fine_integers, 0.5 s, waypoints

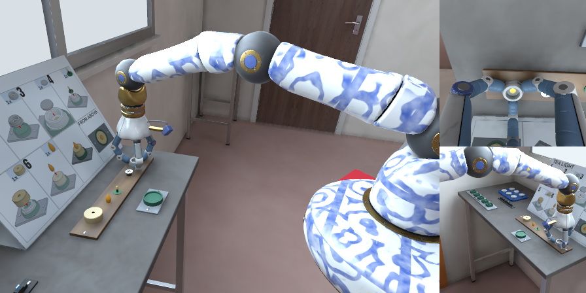R 706 36 12, 1 -1 -100, 14 99 0, 31, tips 0 -23 135, 20 12 135, -20 12 135. Camera 172 584 487, 40 -78 -48, -87 -49 8
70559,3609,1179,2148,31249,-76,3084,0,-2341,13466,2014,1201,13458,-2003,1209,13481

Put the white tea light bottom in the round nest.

67965,5796,4952,2147,31281,-77,1604,0,-2116,13061,1522,842,12960,-1484,834,12959
